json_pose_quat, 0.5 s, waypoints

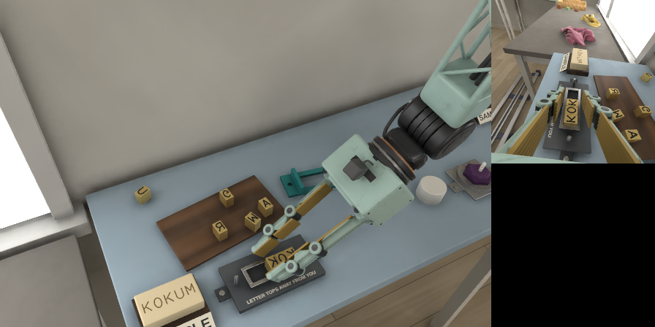R 667 431 54, 1 79 -61, 100 -1 0, 42. Camera 336 671 717, 60 -32 -73, -45 -89 3
{"arm": {"position": [0.667, 0.431, 0.054], "rotation": [0.311, -0.638, -0.630, -0.314], "gripper": 0.042}}

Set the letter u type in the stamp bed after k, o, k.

{"arm": {"position": [0.692, 0.446, 0.083], "rotation": [0.279, -0.672, -0.599, -0.334]}}
